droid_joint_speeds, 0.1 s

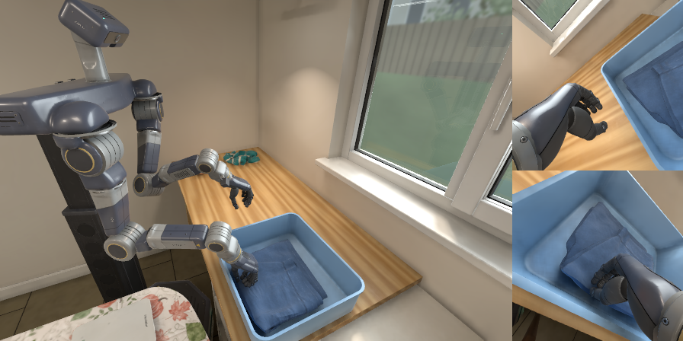R joints 7 4 5 92 12 -75 -33, 430 -235 835, -21 -8 -98, 92 33 -22, 4, tips 15 37 125, 21 56 126, 4 56 126, -13 57 122, -28 59 109. L joints -84 34 53 95 -53 -85 38, 445 -19 988, 0 0 -100, -94 -33 0, 25, tips 15 -27 125, 21 -67 125, 4 -67 125, -13 -67 122, -28 -70 109. Torso joints 692. Base. Camera 438 -789 1542, 7 88 -46, 100 -8 0

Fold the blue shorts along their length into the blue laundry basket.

[0.01, -0.04, 0.01, -0.11, 0.02, 0.14, -0.05, 0.96, 0.000, 0.000, 0.000, 0.000, 0.000, 0.000, 0.000, 0.000, 0.000, 0.000, 0.000, 0.000, 0.000, 0.000, 0.000, 0.01, 0.01, 0.00, -0.01, 0.00, 0.00, 0.00, 0.74, 0.000, 0.000, 0.000, 0.000, 0.000, 0.000, 0.000, 0.000, 0.000, 0.000, 0.000, 0.000, 0.000, 0.000, 0.000, 0.000, 0.000, 0.000, 0.00]
